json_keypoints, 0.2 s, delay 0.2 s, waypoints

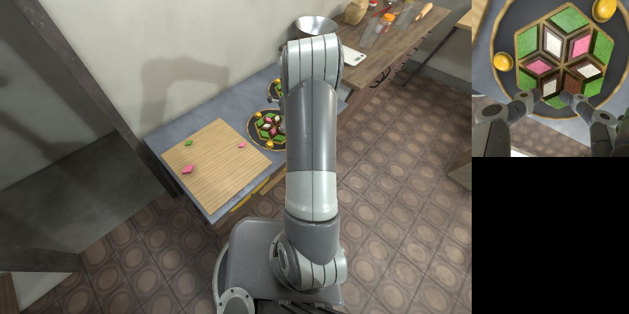R 668 -33 79, 2 -1 -100, 98 -22 2, 29, tips 0 -27 176, 30 125 157, 0 25 178, -30 123 158. Camera 9 161 783, 53 4 -84, 7 -100 0
{"arm": {"points": [666.2, -32.5, 199.1, 644.0, -27.9, 78.7, 692.0, -38.7, 79.5], "thumb": [0.0, -27.4, 176.2], "index": [30.3, 124.6, 157.0], "middle": [0.0, 25.1, 177.9], "ring": [-30.3, 123.2, 158.4]}}

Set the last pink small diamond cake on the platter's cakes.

{"arm": {"points": [654.8, -13.2, 209.1, 620.5, -5.9, 88.5, 692.7, -22.0, 89.7], "thumb": [0.0, -39.6, 175.7], "index": [30.3, 125.3, 157.0], "middle": [0.0, 37.3, 177.9], "ring": [-30.3, 124.9, 157.3]}}
